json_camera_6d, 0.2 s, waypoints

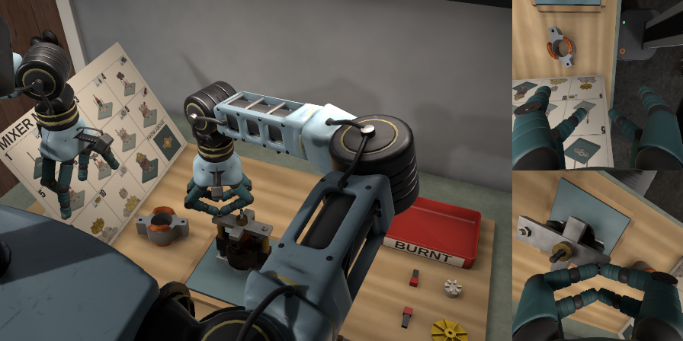R -65 73 912, 1 77 63, -100 6 -5, 2, tips 18 -7 109, 19 11 109, -19 6 109, -19 -7 109. L -306 25 870, 2 77 63, -39 59 -71, 112, tips 19 64 132, 19 -71 129, -19 -24 131, -19 24 131. Base. Camera 780, -1 -77 -64
{"right": {"position": [-0.065, 0.073, 0.912], "rotation": [0.079, 0.632, -0.771, -0.997, 0.061, -0.052], "gripper": 0.002, "thumb": [0.018, -0.007, 0.109], "index": [0.019, 0.011, 0.109], "middle": [-0.019, 0.006, 0.109], "ring": [-0.019, -0.007, 0.109]}, "left": {"position": [-0.306, 0.025, 0.870], "rotation": [0.919, 0.233, -0.318, -0.394, 0.588, -0.707], "gripper": 0.112, "thumb": [0.019, 0.064, 0.132], "index": [0.019, -0.071, 0.129], "middle": [-0.019, -0.024, 0.131], "ring": [-0.019, 0.024, 0.131]}, "base": [0.000, 0.000, 0.000]}

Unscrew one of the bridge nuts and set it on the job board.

{"right": {"position": [-0.074, 0.075, 0.909], "rotation": [0.556, 0.521, -0.648, -0.831, 0.362, -0.422], "gripper": 0.000, "thumb": [0.018, -0.006, 0.107], "index": [0.019, 0.006, 0.106], "middle": [-0.019, 0.004, 0.106], "ring": [-0.019, -0.005, 0.106]}, "left": {"position": [-0.306, 0.025, 0.870], "rotation": [0.919, 0.233, -0.318, -0.394, 0.588, -0.707], "gripper": 0.112, "thumb": [0.019, 0.064, 0.131], "index": [0.019, -0.071, 0.129], "middle": [-0.019, -0.024, 0.132], "ring": [-0.019, 0.024, 0.131]}, "base": [0.000, 0.000, 0.000]}
